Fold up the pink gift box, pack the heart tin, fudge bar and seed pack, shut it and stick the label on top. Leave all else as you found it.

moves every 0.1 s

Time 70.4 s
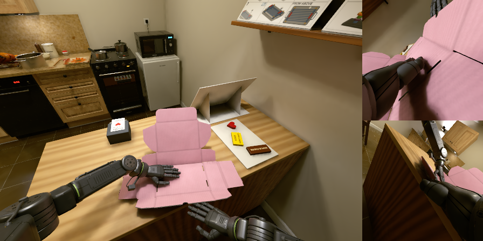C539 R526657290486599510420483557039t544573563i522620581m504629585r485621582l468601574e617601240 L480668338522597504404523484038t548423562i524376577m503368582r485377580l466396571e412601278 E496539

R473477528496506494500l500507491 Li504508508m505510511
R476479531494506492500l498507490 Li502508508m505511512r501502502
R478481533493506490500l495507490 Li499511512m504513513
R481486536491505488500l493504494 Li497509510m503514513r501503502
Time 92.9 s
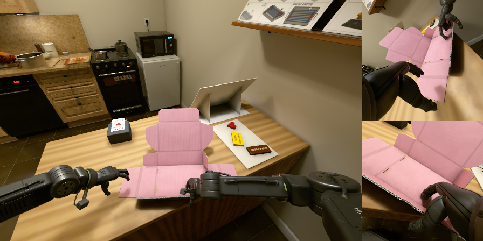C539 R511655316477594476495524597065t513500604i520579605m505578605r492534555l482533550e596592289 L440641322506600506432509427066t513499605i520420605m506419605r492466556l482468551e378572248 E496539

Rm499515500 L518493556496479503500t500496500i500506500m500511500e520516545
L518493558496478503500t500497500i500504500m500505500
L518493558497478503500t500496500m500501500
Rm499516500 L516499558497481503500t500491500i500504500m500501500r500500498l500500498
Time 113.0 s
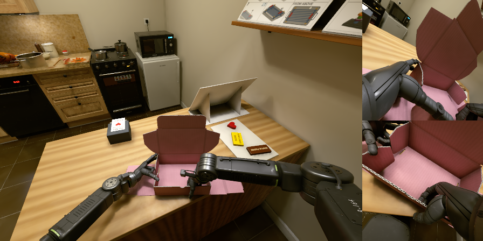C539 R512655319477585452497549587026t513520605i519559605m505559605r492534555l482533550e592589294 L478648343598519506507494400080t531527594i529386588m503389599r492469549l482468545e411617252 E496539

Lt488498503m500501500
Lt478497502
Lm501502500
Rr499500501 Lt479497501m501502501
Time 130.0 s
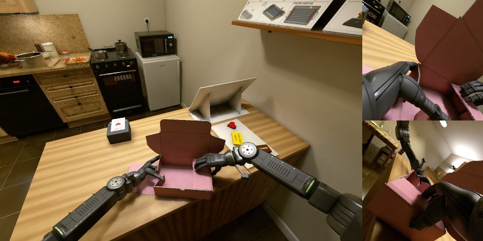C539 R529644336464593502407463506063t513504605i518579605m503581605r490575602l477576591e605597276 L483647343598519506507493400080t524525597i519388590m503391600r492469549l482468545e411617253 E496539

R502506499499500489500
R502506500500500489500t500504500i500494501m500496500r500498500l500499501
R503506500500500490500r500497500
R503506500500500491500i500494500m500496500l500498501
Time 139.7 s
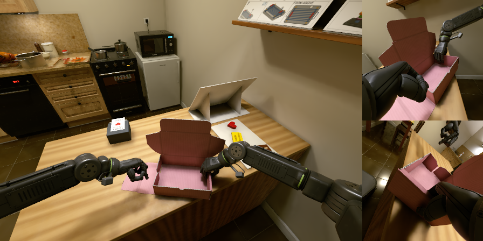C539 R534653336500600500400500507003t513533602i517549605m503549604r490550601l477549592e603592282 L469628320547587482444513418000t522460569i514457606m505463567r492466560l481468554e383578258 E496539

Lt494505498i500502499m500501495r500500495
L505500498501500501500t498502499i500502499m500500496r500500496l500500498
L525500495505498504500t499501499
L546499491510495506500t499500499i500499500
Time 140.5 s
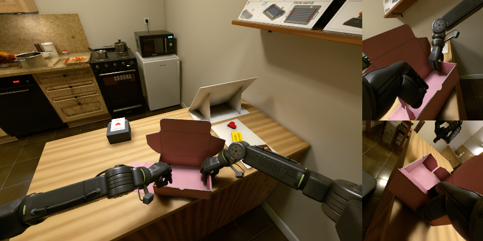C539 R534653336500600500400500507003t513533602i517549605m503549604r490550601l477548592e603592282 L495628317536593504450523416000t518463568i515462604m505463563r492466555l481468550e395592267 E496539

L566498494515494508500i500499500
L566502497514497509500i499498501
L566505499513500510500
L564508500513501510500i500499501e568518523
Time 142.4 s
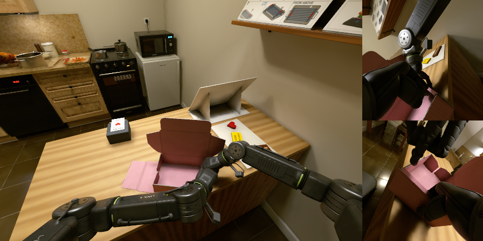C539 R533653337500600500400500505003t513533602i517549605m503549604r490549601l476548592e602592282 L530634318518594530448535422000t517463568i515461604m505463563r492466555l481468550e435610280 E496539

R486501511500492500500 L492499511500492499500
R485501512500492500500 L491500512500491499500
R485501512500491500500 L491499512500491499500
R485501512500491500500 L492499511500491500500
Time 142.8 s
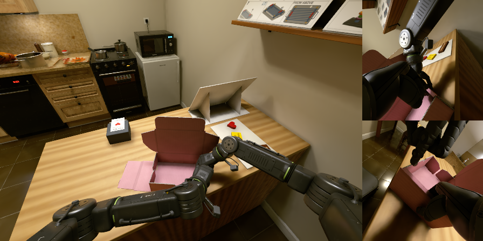C539 R528653341499600499400499495003t513533602i517549605m503549604r490548601l477547591e596594287 L528634322516594531456535417000t517463568i515461604m505463563r492466555l481468550e435611279 E496539

R485501512501491499500 L492499511500491500500
R486501511501491499500 L492499510500491500500
R490501507 L494499507
hold
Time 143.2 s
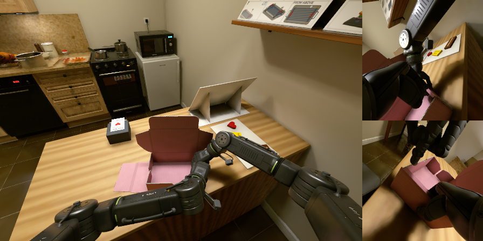C540 R525653344500600500401500486003t514533602i517549605m503549604r490548601l477546591e589594291 L525634326513594532464535413000t517463568i515461604m505463563r492466555l481468550e437612278 E496539

R498501500 L499500500501499500500
hold
hold
Rt502529483i500478489 L499499499
L498500499500501500500
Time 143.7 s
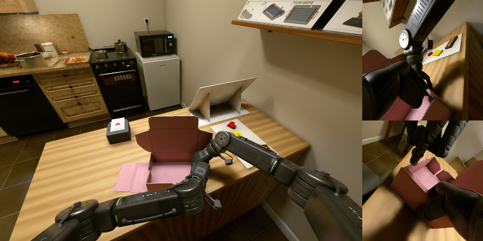C540 R524653345500600500401500486003t514533602i517549605m503549604r490548601l477546591e588594292 L525634326512594533465535413000t517463568i515461604m505463563r492466555l481468550e437612278 E496539

L494507500500507500500
L490514500500513500500
L490517500500512500500e478493500
L494517499
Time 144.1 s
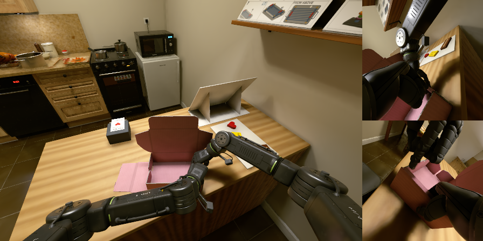C540 R524653345500600500401500486003t514533602i517549605m503549604r490548601l477546591e588594292 L523638326515594532455535418000t517463568i515461604m505463563r492466555l481468550e431611278 E496539

R499502499 L498513499
R500503499 L499510499
R500504499 L499510500
L499511501
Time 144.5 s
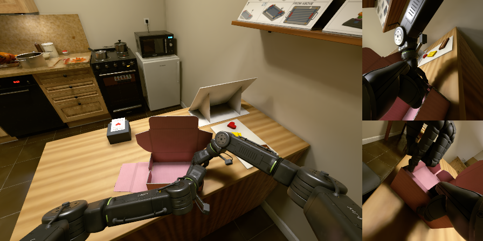C539 R525653345500600500401500486003t513533602i517549605m503549604r490548601l477546591e588594292 L523640326517593532454536419000t517463568i515460604m505463563r492466555l481468550e430611278 E496539

R500504500 L500510501499500501500
L500510501
hold
hold
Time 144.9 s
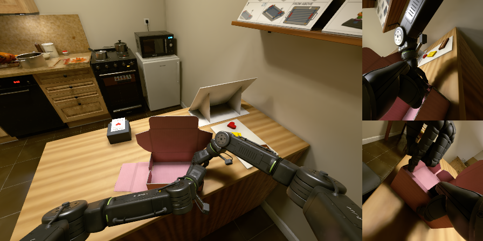C539 R525653346500600500401500486003t514533602i517549605m503549604r490548601l477546591e588594293 L523640327517593532454536419000t517463568i515461604m505463563r492466555l481468550e430611278 E496539

R499502499t500516493i500488495m500497499r500499500 Li500499500
R500500499t499500500i500499500m500499500r500499500
Rt500499500i500501500m500501500r500501500l500501500
Rt500499500i500502500m500502500r500502500l500502500
Rt500499500i500502500m500502500r500503500l500503500
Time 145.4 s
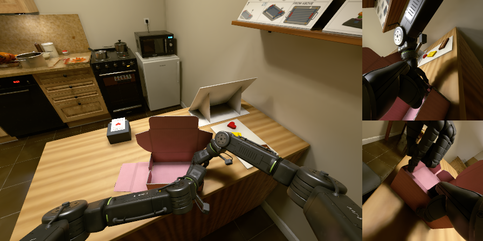C539 R525653345500600500401500486007t513531603i517551605m503550604r490549601l477547591e588594292 L523640326517593532454536419000t517463568i515461604m505463563r492466555l481468550e430611278 E496539

R500500500t500498500i500502500m500503500r500504500l500504500 L499508500
Rt500493500i500504499m500505500r500505500l499510500 L499504500
Rt500492501i500504500r499505501l500508500 L499497500i499498500
Ri501503500m500503501l500507500 L500488499
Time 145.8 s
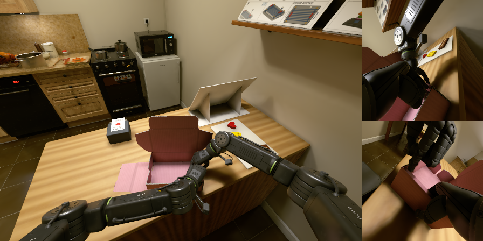C539 R524653345500600500401500485017t513525603i517555605m503555604r490554601l476556591e588594292 L523640326517594531453535419000t517463568i515461604m505463563r492466555l481468550e430610278 E496539

Rr499502501 L500479499
L500480498i500499500
Rr500501500
L499496498i500499500
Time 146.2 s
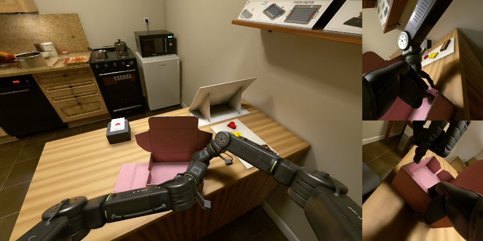C540 R524653344500600500401500485021t513522604i518557605m503556605r489556602l477559591e588594291 L523634325516594531453535419000t517463568i515462604m505463563r492466555l481468550e430609279 E496539

Li500499500
Li500499500
Rt500498501i500502500m500503500r500502500l500502500 L496499499500501500500i500499500
L479494496498504501500i499500500
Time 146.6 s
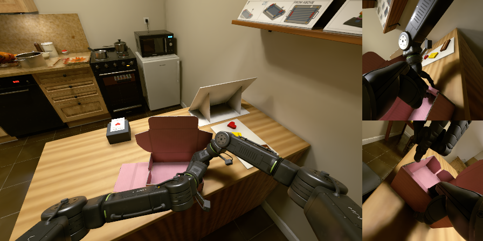C540 R524653344500600500401500485024t513521604i518557605m503558605r489558602l476560591e588594291 L522634325516594531453535419000t517464568i515463604m505463563r492466555l481468550e430609279 E496539

Rr500502500 L459489494497508502500i499500500e454478499
L444486492496512503500i500499501
L438486492496513504500i500498501
L437488492495513504500i500497501
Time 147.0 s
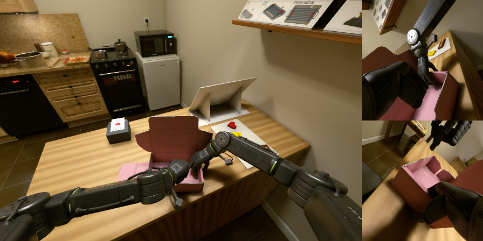C540 R525653344500600500401500485026t513520605i518558605m503559605r489559602l476561591e589594291 L504629323516596525441529425000t517463568i515461604m505463563r492466555l481468550e412600277 E496539

L438491492496513504500
L438496492496512503500
R500496499 L437500492497512503500e450455469
R499476499500504500500 L437503492497512503500
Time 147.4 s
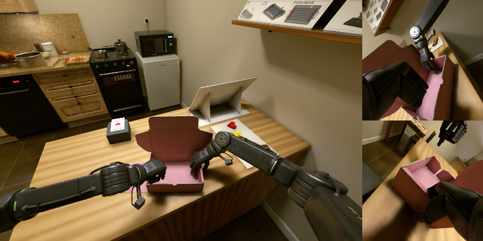C540 R524653344500600500401500486026t513520605i518558605m503559605r489559602l476561591e589594291 L482628320515597519429524433000t517463568i515461604m505463563r492466555l481468550e392586267 E496539

R499456499500509500500 L436503493497512503500
R499447498500514500500 L436504493497512503500
R498453496499516500500 L437505493497511502500
R497468492498519500500e516486497 L439511495498510502500
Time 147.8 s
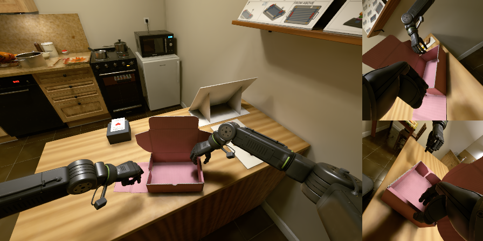C540 R524636344501600500400501502026t513520605i518558605m503559605r489559602l476561591e595589291 L460630318514598513420519444000t517463568i515461604m505463563r492466555l481468550e380571256 E496539

R495482490497521500500 L440517497499510502500
R495491488497522499500 L441521499499510502500
R494493488497523499500 L441523499499510502500
R494494487497523499500 L442523498499510501500
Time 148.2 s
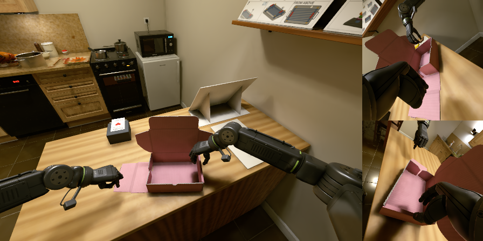C540 R522632340502600496404503529026t513520605i518558605m503559605r489559602l476561591e600586289 L439638317514599510413517453000t517463568i515461604m505463563r492466555l481468550e377567247 E496539

R494494487497523500500 L442523498500510501500
R492496487497523500500 L442523498500509501500
R489498487497523500500 L446521498500509502500
R486500487497523500500 L463515498
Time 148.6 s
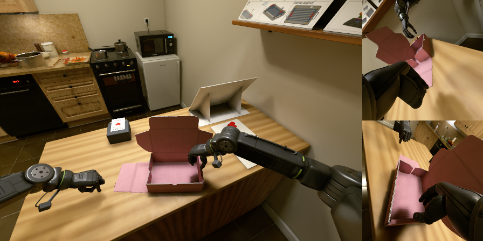C540 R519631336500600492416505554026t513520605i518558605m503559605r489559602l476561591e602586287 L419646317514599508408516463000t517463568i515461604m505463563r492466555l481468550e376570244 E496539

R485501487497523501500 L482507498
R485501487497523501500 L496501499500501501500
R486500487497523501500
R486500487497523500500 L501499499
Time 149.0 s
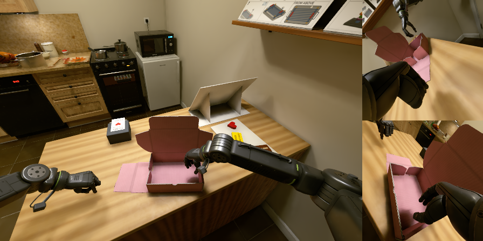C540 R513632331497599489435506575026t513520605i518558605m503559605r489559602l476561591e599590287 L416647317513599508408515465000t517463568i515461604m505463563r492466555l481468550e377570244 E496539

R485500487497523500500
R485501487496523501500e484508507
R485501487496523501500e485500511
R486500488497523501500e485493515
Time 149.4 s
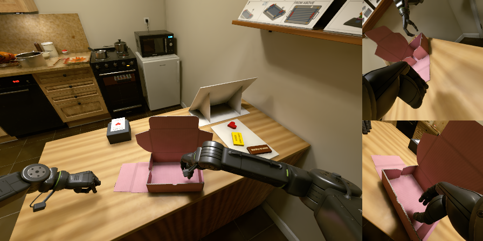C540 R507632327493599486458510590026t513520605i518558605m503559605r489559602l476561591e594593289 L416647316513599508408515465000t517463568i515461604m505463563r492466555l481468550e377570244 E496539

R486500487497523500500e483490517
R485500487497523500500e481486520
R486501488497521500500e480476524
R491505491498515500500e486477519
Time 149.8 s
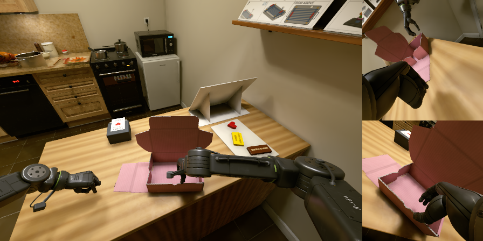C540 R502632323489598485484513598026t513520605i518558605m503559605r489559602l476561591e588588296 L416647316513599508408515465000t517463568i515461604m505463563r492466555l481468550e377570244 E496539

R497509495e492485511
R501508498e498493504
hold
hold
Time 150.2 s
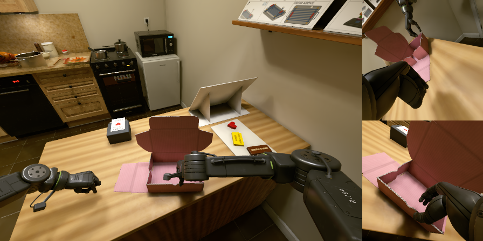C540 R502635322488598485488514598026t513520605i518558605m503559605r489559602l476561591e586584299 L416647316513599508408515465000t517463568i515461604m505463563r492466555l481468550e377570244 E496539

hold
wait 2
L502499499
R502499499 L503499499
hold
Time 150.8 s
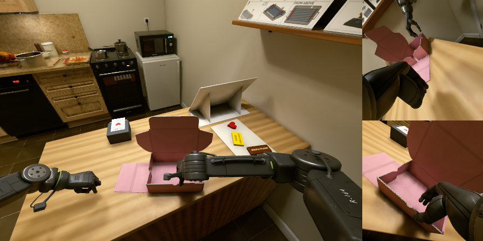C540 R502635322488598485488514598026t513520605i518558605m503559605r489559602l476561591e586584299 L417647316513599508408515465000t517463568i515461604m505463563r492466555l481468550e377570244 E496539

hold
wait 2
Lt500499506i499491502m500500503r500500501
Lt499506523i499475504m499499517r499501511l501501504
Lt497526535i499465503m498481535r498491533l500499522
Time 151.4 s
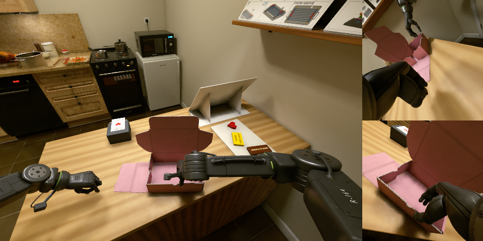C540 R502635322488598485488514598026t513520605i518558605m503559605r489559602l476561591e586584299 L417647316513599508408515465000t517465583i514448608m505464574r492468563l482469553e377570244 E496539

Lt496545528i502462499m498454537r497461545l498479538
Lt497541513i504470496m499455524r498446533l494449531
Lt498524501m500466507r500459513l495448513
Lt499510498m500484500r501478500l498468498
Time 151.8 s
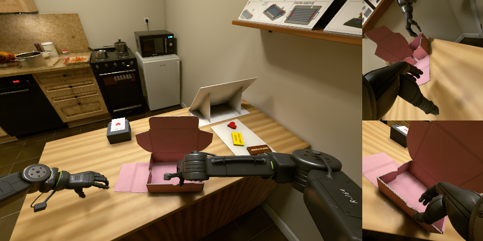C540 R502635322488598485488514598026t513520605i518558605m503559605r489559602l476561591e586584299 L417647316513599508408515465080t513508604i518413605m503415606r490418603l476420589e377570244 E496539

Lr500490499l500489496
Ll500495497
Lt514489501i501494498m500489498r499490497l499494496
Lt515480502m501487496r498488495l498496498
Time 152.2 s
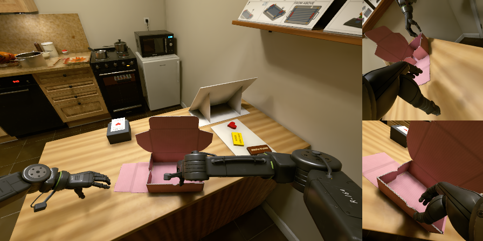C540 R502635322488598485488514598026t513520605i518558605m503559605r489559602l476561591e586584299 L417647316513599508408515465080t520505604i518410604m503404605r489406601l476413586e377570244 E496539

Lt513474502i502495498m501487496r498488495l497497498
Lt509472499i502495498m500488495r498488494l496497498
Lt507470493i501495498m500488494r498489493l497497498
Lt505471490i501495497m500488493r499489492l498495496
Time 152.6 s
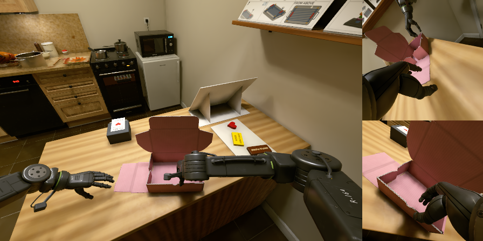C540 R502635322488598485488514598026t513520605i518558605m503559605r489559602l476561591e586584299 L417647316513599508408515465061t533470602i520404601m504388598r486391593l472409584e377570244 E496539

Lt502472487i500495497m500489493r499490492l499495496
Lt500475483i500495497r499490491l499495496
Lt499479482m500494496r499493492l498494495
Lt498482481i501495497m500495497l498496496
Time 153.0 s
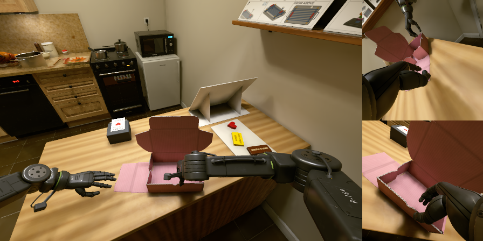C540 R502635322488598485488514598026t513520605i518558605m503559605r489559602l476561591e586584299 L417647316513599508408515465037t534440582i520402600m504378591r485380583l470402578e377570244 E496539

Lt503488485i501495497m500496497r500498498l498497497
Lt504492490m500496497l499497497
Lt506496493i500495497m500496496
Lt506497493i500495497l499497497
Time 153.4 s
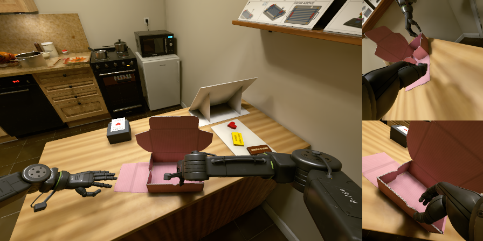C540 R502635322488598485488514598026t513520605i518558605m503559605r489559602l476561591e586584299 L417647316513599508408515465030t540429569i520399599m504373587r485378582l469399575e377570244 E496539

R501501499 Lt505497494i500495497m500498498r500500499l499497496
R501504499e499498501 Li501495497r500499499
R501510499e499497502 Li501495497r499500500l499497496
R501516499e498496503 Li501496497r500501501
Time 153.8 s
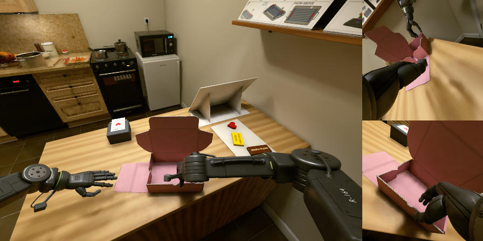C540 R502637322488598485488514598026t513520605i518558605m503559605r489559602l476561591e586583299 L417647316513599508408515465031t544427564i521394595m504371585r485378581l468397572e377570244 E496539

R501521499e497495504 Li500496496r500501500
R501524499e496497503 Li500496496r501500500l499498497
R501521499e496500502 Lr500500499
R502513499 Li500495496
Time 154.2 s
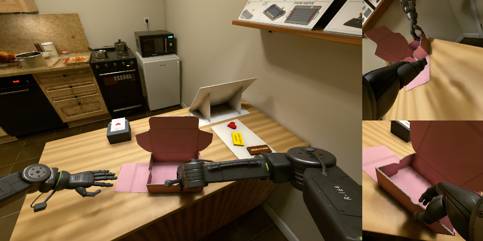C540 R502645322488598485488514598026t513520605i518558605m503559605r489559602l476561591e585582300 L417647316513599508408515465032t544427564i521392594m504371586r485379582l468396571e377570244 E496539

Lt500500499
Lt500500498
Li501496496r500500501
Lt500500498i501496496
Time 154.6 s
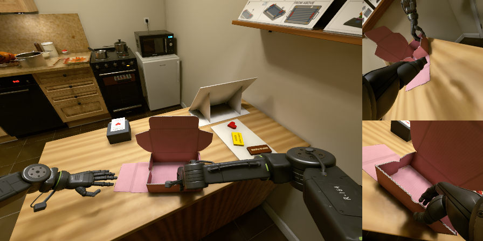C540 R502646322488598485488514598026t513520605i518558605m503559605r489559602l476561591e585583300 L417647316513599508408515465034t544427562i521389591m504371586r485378582l467396571e377570244 E496539

Rt500506500i500496500m500495500r500496500l500495500 Li501496496
Rt500507500i500495500r500495500l500494500 Lt499500499i500496496
Ri500495500m500495500r500495500 Lt499500499i500496496
Rt500506500i500495500m500495500r500495500l501495500 Li500496496r500500499
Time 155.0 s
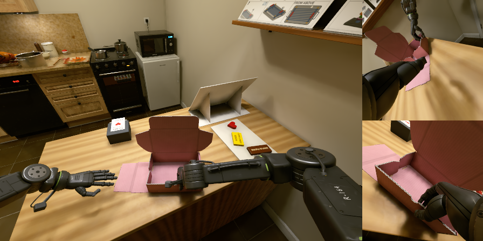C540 R502646322488598485488514598014t513526605i518553605m503554605r489554602l476555591e585583300 L417647316513599508408515465034t543426561i521387590m504371586r485379583l467396570e377570244 E496539

Rt500506500i500495500m500495500r500495500l500495500
Rt500506500i500495500m500495500r500495500 Lt502500501i501496496r500499499
Rt500506500i500495500m500495500r500495500l500496500 Li501496496
Rt500506500i500495500m500495500r500495500l500496500
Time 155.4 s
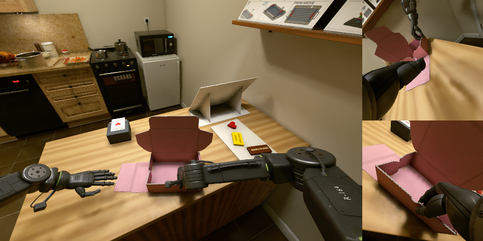C540 R502646322488598485488514598002t513533605i518548606m503548606r489548602l477549591e585583300 L417647316513599508408515465036t544426561i522384587m504371586r485378581l467395570e377570244 E496539

Rt500501499i500494500m500494500r500495500l500496500 Li500496496
Rt500505498i500498499m500499499r500494500l500494500 Lt501500501i500496496
Rt501514495i499494497m501498498 Li500496496
Rt502523491i499491496m501497498 Lt502500501i500497495
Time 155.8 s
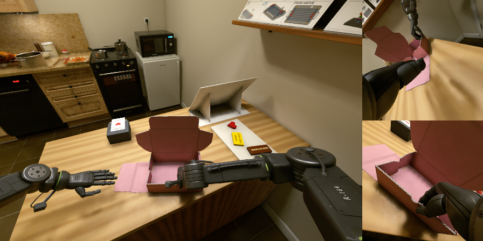C540 R502646322488598485488514598000t513534605i518546605m503546605r489543603l476543592e585583300 L417647316513599508408515465038t545426562i522380583m504371586r485378581l467395570e377570244 E496539

Rt503526489i499489495m501495498r501496498 Li500497496
Rt502524489i499488495r501494497 Lt499500499i500500499
R501498500498500500500 L495503499
R501494503495500500500m500495497 L482513499
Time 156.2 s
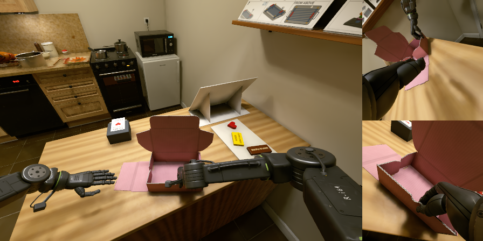C540 R502645322488598484487515598000t513535605i517546605m504545605r489543603l476543591e585582300 L416648316513599508408515465038t545426561i522380581m504371586r485378581l467395570e377571244 E496539

R501489505491500500500 L468523499
R500486507489500500500 L460529499t501500501e506514510
R500485508489500500500 L463532499e508516513
R500485509489500500500 L478534499
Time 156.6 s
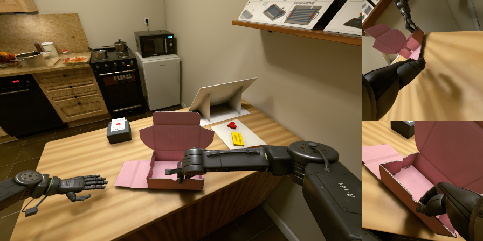C540 R502641325488595471487527595000t513535605i517546606m504545605r489542602l476543591e584579301 L403658316514599508408516465038t546426562i522380581m504371586r485378581l467395570e379575247 E496539

R501487507490500500500 L497532499t499500499
R501491504 L516521499t499500499
L527508500
L533500499
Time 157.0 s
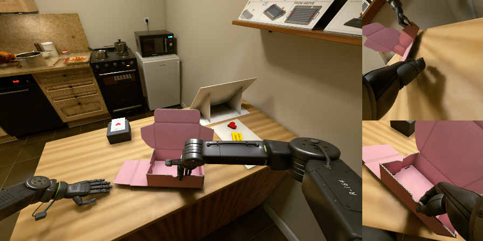C540 R502638326488593465487534593000t513535605i517546606m504545605r489542602l476543591e584577302 L408665316513599508408515465038t545426561i522380581m504371586r485378581l467395570e381580249 E496539

R501502497502500500500 L531498499t501500501
R501508493507500500500 L520499499
R501516489513500500500
R501522487516500500500m500496498 Lt499500499
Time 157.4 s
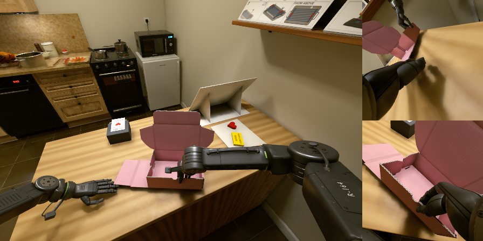C540 R502642324489596474487525596000t513535605i517546606m504545605r489542602l476543591e584579301 L414665317513599508408515465038t546426562i522380581m504371586r485378582l467395570e381580249 E496539

R501522488515500500500 L503497501501501498500t499500499
R501519491 L507491505503503493500
R501514495e499507498 L511485510504505488500
R502510497e499503500 L516480513505506484500t501500501e507514506
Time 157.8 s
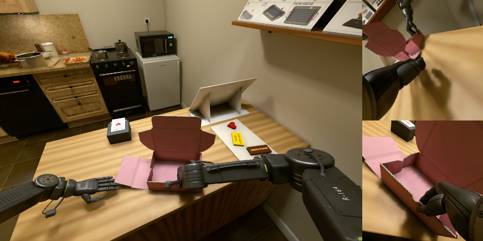C539 R502647323488598485487513598000t513535605i517546605m503545604r489542602l476543591e584583300 L416662319522597510408525469037t545426561i522380581m505372587r485378582l467395570e381581251 E496539

R502510498500500500500m500496498r501497499e499503500 L518477515505506484500e508517505
L521476515504506487500m496498497e508515504
L522476514503506491500t499500499m495496495e506509505
L524476512502505495500t499500499m496495493
